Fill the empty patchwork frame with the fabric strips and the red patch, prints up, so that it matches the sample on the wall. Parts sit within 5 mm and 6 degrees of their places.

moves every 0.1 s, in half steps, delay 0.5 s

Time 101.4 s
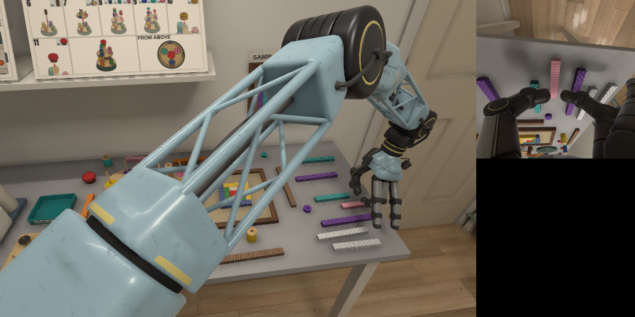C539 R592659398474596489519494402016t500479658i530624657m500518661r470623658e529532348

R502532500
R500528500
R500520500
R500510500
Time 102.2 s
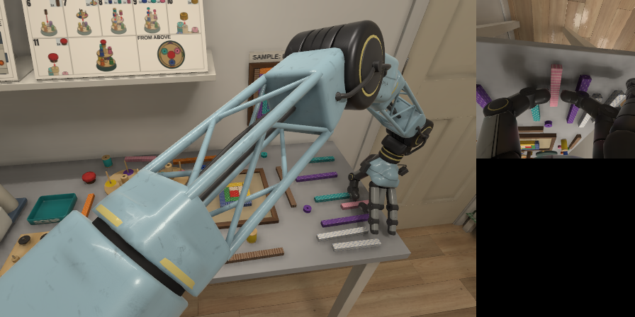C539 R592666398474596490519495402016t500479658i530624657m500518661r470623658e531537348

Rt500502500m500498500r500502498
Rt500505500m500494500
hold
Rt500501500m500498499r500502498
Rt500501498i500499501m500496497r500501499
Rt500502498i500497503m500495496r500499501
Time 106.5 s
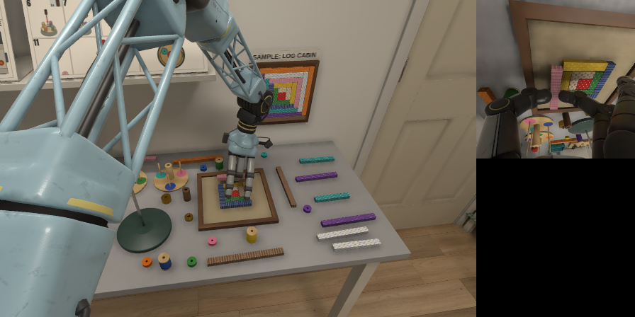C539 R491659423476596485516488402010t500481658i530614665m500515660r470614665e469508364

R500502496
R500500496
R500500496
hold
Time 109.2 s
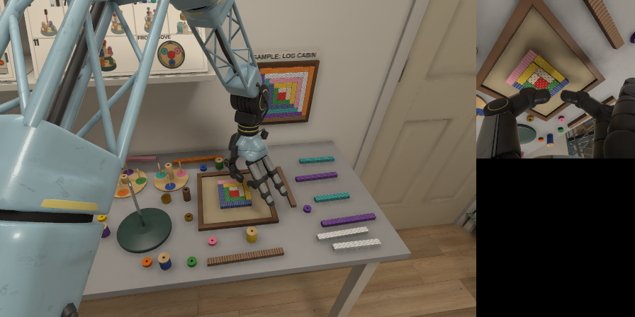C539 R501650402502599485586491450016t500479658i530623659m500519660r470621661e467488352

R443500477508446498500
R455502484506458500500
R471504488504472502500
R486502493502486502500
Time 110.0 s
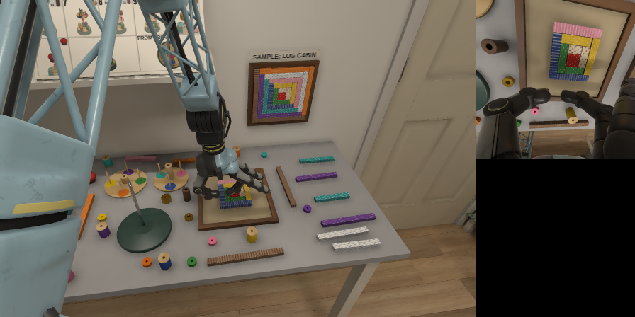C539 R483651391510599502596489526016t500479658i530623659m500519660r470625657e461476344

hold
Rt500507507i500496504m500496502r500491507
Rt500510503i500487510m500511504r500487510
Rt500512501i500491507m500512505r500487510
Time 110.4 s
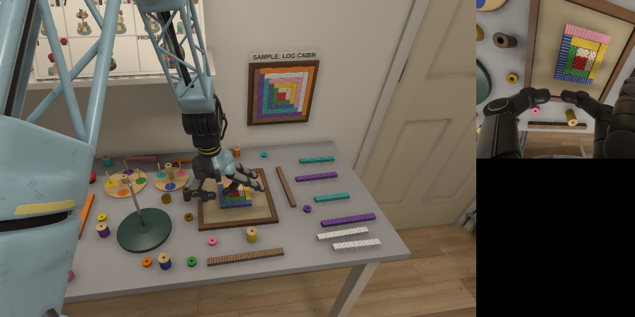C539 R482651391510599503595490529016t500479658i530623659m500519660r470625657e462476343

Rt500515497i500487509m500512504r500486509
Rt500515496m500507503r500486509
Rt500515496m500505503r500486508
Rt500515495i500499501m500504503r500485507
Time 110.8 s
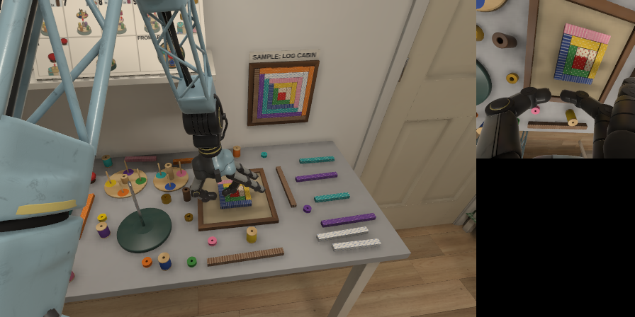C539 R482651391509599503595490529012t500483662i530616664m500519662r470617663e462476343

Rt500512495m500504503r500487506
Ri500499500m500504503r500489504
Rt500504498i500497501m500504503r500491503
Ri500495502m500504503r500493502
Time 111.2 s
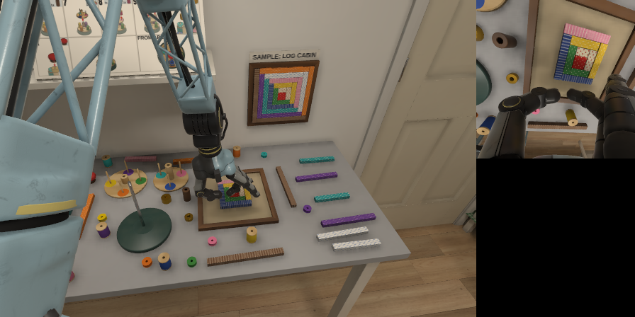C539 R482651391509599503595490529009t500500658i530602674m500532667r470601674e462476343

Rt500501500i500492503m500504502r500494501
Ri500492504m500504502r500495501
Ri500492503m500504502r500495501
Ri500493502m500504502r500495501
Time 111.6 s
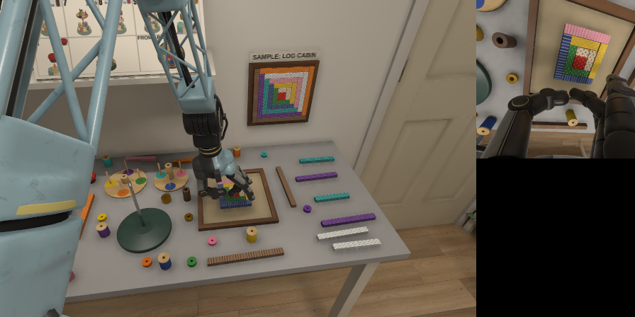C539 R482651391509599503595490529003t500511654i530600675m500537671r470586680e462476343

Ri500496501m500504502r500495500e500502494
Ri500495501m500504502r500496500
Ri500495501m500504502r500496500e501502490
R500498500i500495501m500504502r500495500e501502488
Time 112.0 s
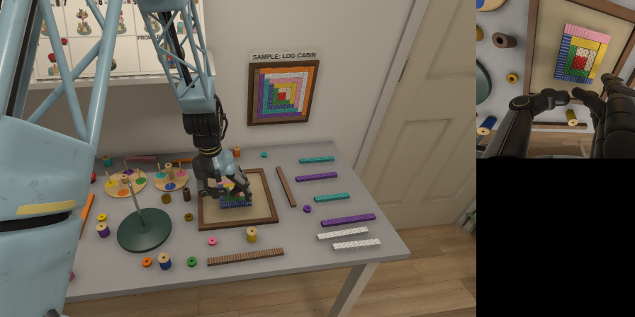C539 R482651391509599503595490529007t500512654i530591679m500542674r470579681e462476343

Rt500500501i500495501r500495500e499504488
Rt500499503i500495501r500495500e499504488
Rt500498504i500495501r500495500e501506486
Rt500497505i500495500r500495499e501508484
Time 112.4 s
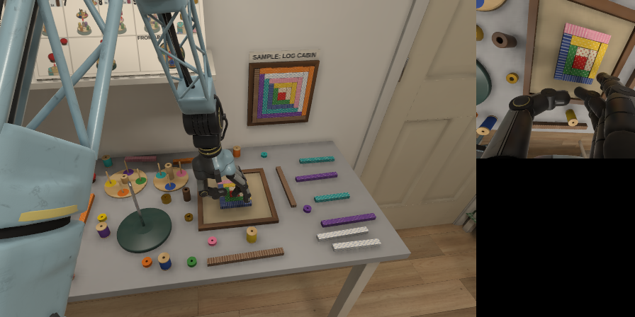C539 R482651391510599503595490529013t500512655i530582681m500548677r470572682e462476342

Rt500497504i500496500r500496499e499508482
Ri500496500r500496499e499508480
R500498500i500495500r500495499e499510480
Ri500495500r500495499e499510478
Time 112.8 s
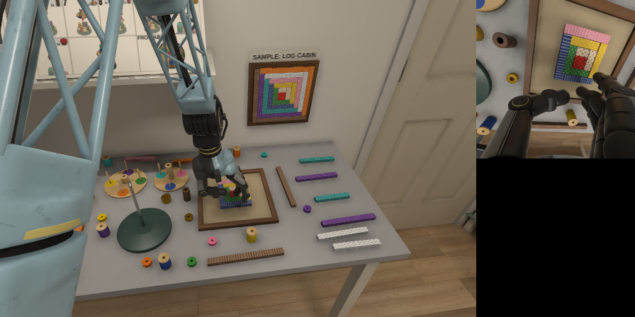C539 R482651391510599503595490529016t500511659i530577682m500550678r470566682e462478339

Ri500495500r500495499e499512476
Ri500495500r500495499e499514476
Ri500495500r500495499e497516474
Ri500495499r500495499e497516474
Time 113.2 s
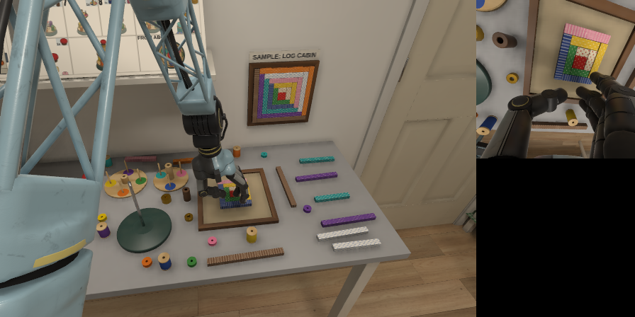C539 R482651391510599503595490529018t500509662i530570682m500550678r470559680e462480335

Ri500496499e498518472
Ri500496499r500498499e500520472
Ri500495499e500520470
Ri500495499e498520470
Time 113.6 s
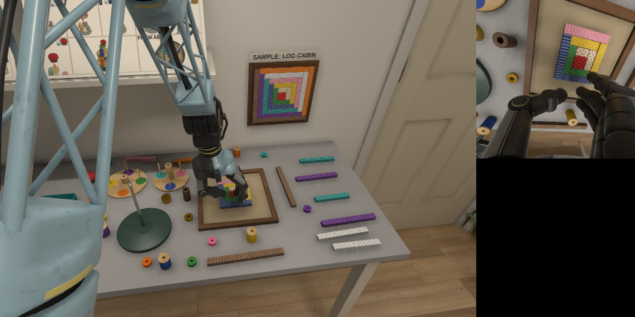C539 R482651391510599503595490529019t500509662i530564682m500550678r470553679e461482330

Ri500495499e498522470
Ri500495499e498524470
Ri500495499e498524470
Ri500496499e500524472
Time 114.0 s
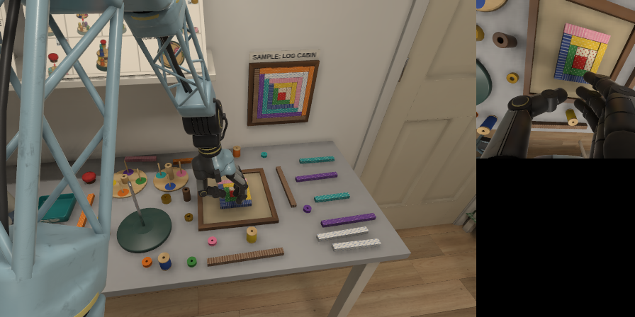C539 R482651391510599504595490529019t500509662i530559680m500550678r470550678e461486324

Re500524472
Re498526472
Re498526472
R500500498e498526472
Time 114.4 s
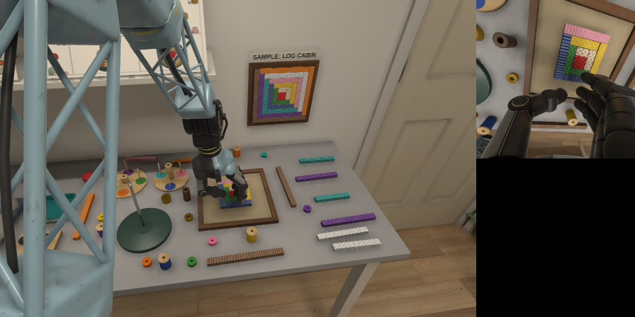C539 R482651391510599504595490529019t500509662i530553679m500550678r470550678e460491317

Re498528472
Re498530472
Re499530474
Re499530474
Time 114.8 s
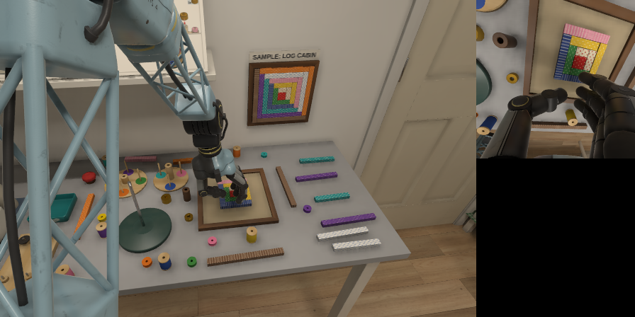C539 R482651391510599504595490529019t500509662i530551678m500550678r470550678e460497311

Re497530476
Re497530476
Re499530476
Re499532476
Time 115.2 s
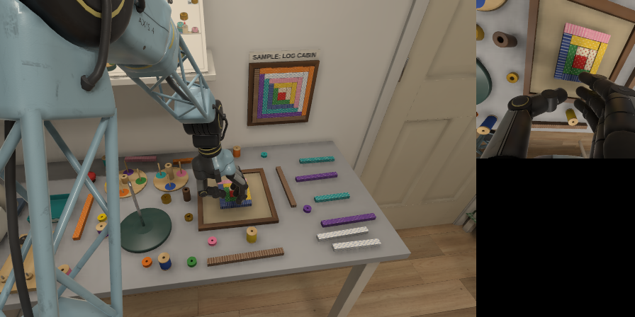C539 R482650391510599504595490529019t500509662i530551678m500550678r470550678e459503305

Re497532476
Re497534478
Re499534478
Re499534478
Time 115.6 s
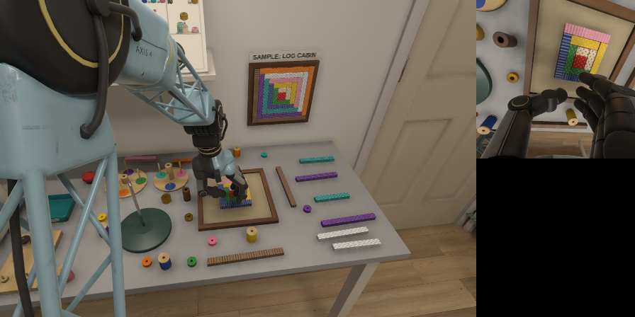C539 R482651391510599504595490529019t500509662i530551678m500550678r470550678e459509299

Re497534480
Re497534480
Re499534482
Re499534482
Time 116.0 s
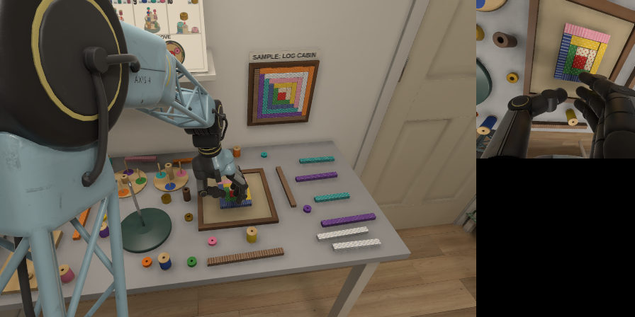C539 R482650391510599504595490529019t500509662i530551678m500550678r470550678e459517294

Re499536482
Re499534484
Re499530486
Re499524490
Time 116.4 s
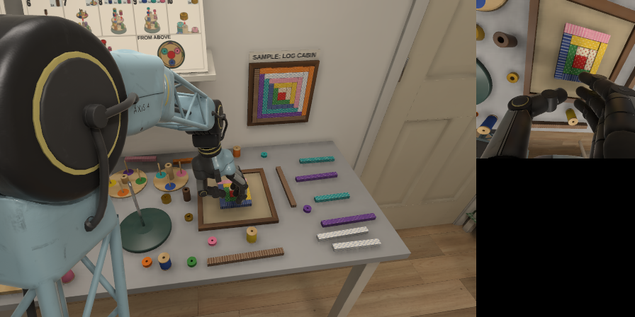C539 R482651391510599503595490529019t500509662i530551678m500550678r470550678e458524289

R500502498e499522490
Re500522492
Re500520492
Re500518494
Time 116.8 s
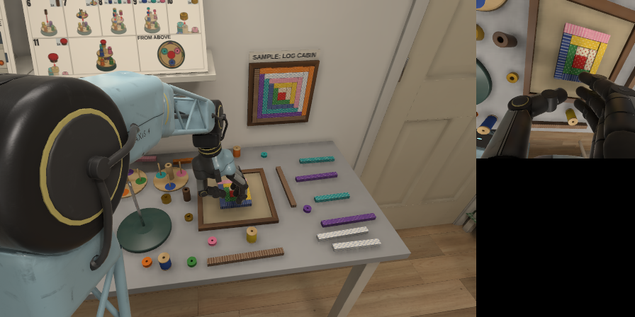C539 R482650391510599504595490529019t500509662i530551678m500550678r470550678e458531286

Re498516496
hold
Re500512498
hold
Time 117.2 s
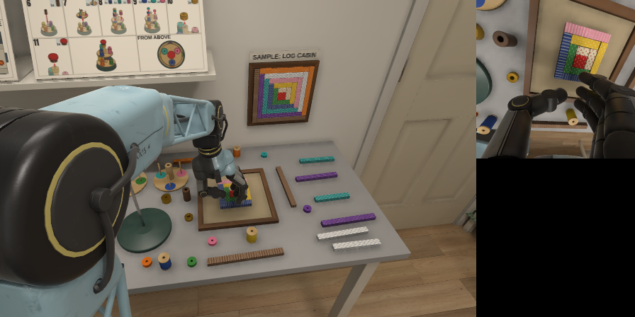C539 R482651391510599503595490529019t500509662i530551678m500550678r470550678e458536283

R500502500
Re500506498
hold
hold
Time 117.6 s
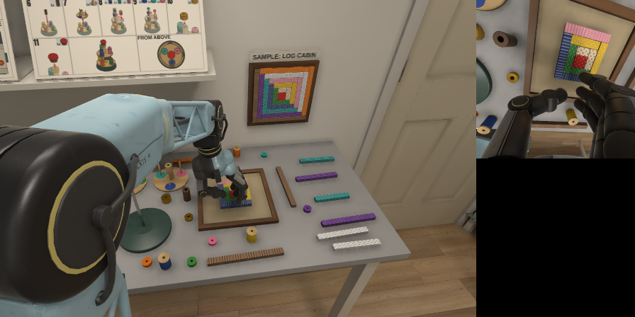C539 R482651391510599503595490529019t500509662i530551678m500550678r470550678e458538282

hold
hold
R482500505500494496500
R459498512498486492500
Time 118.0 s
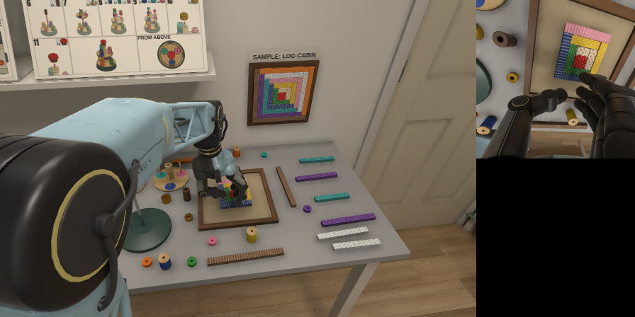C539 R482651391510599503595490529019t500509662i530551678m500550678r470550678e458540282

R432496526501474486500
R416496542503464484500
R403494553505458484500
R399496559509454484500
